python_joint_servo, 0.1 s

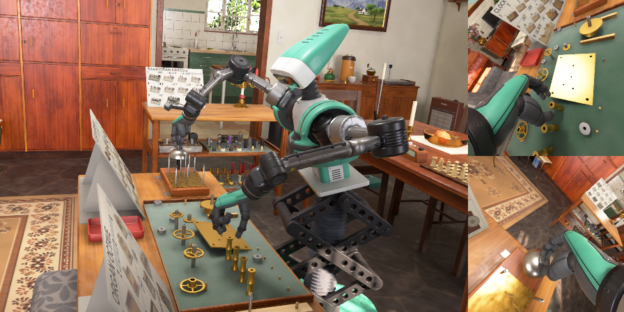R joints 137 28 -121 100 87 -95 132, 561 -163 131, 0 1 -100, 38 -92 -1, 17, tips 15 29 124, 24 60 125, 7 63 125, -10 43 56, -22 42 51. L joints 65 109 -62 98 134 -53 -60, 433 517 89, 1 0 -100, -82 58 0, 31, tips 15 -24 124, 23 -70 125, 6 -70 125, -10 -40 66, -21 -39 60. Torso joints 132. Base. Camera 594 1579 595, -14 -95 -27, -99 12 8
right.servo_j([2.394, 0.489, -2.119, 1.751, 1.518, -1.659, 2.297])
right.gripper.move(0.017)
right.move_thumb(0.015, 0.029, 0.124)
right.move_index(0.024, 0.060, 0.125)
right.move_middle(0.007, 0.063, 0.125)
right.move_ring(-0.010, 0.043, 0.056)
right.move_little(-0.022, 0.042, 0.051)
left.servo_j([1.132, 1.911, -1.084, 1.702, 2.333, -0.930, -1.039])
left.gripper.move(0.031)
left.move_thumb(0.015, -0.024, 0.124)
left.move_index(0.023, -0.070, 0.125)
left.move_middle(0.006, -0.070, 0.125)
left.move_ring(-0.010, -0.040, 0.066)
left.move_little(-0.021, -0.039, 0.060)
torso.move(0.132)
base.move(0.000, 0.000, 0.000)

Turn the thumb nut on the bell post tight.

right.servo_j([2.331, 0.362, -2.120, 1.501, 1.739, -1.838, 2.609])
right.gripper.move(0.002)
right.move_thumb(0.015, 0.046, 0.119)
right.move_index(0.022, 0.053, 0.122)
right.move_middle(0.006, 0.056, 0.122)
right.move_ring(-0.011, 0.042, 0.056)
right.move_little(-0.021, 0.041, 0.052)
left.servo_j([1.133, 1.913, -1.082, 1.705, 2.333, -0.931, -1.036])
left.move_thumb(0.016, -0.024, 0.124)
left.move_little(-0.021, -0.039, 0.059)
